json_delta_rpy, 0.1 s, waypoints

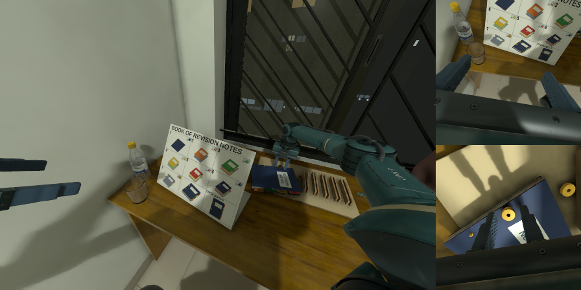R 517 -550 805, 0 0 -100, -80 -60 0, 36. L 403 175 1113, 54 -56 -63, -74 -67 -5, 110. Base. Camera 112 -34 1307, 77 -32 -55, -38 -93 0

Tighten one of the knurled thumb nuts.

{"right": {"position": {"x": 0.6, "y": -0.5, "z": -0.8}, "rotation": {"roll": -0.8, "pitch": -0.8, "yaw": 0.4}}, "base": {"forward": 0.1, "left": 0.0, "turn_left": 0.0}}
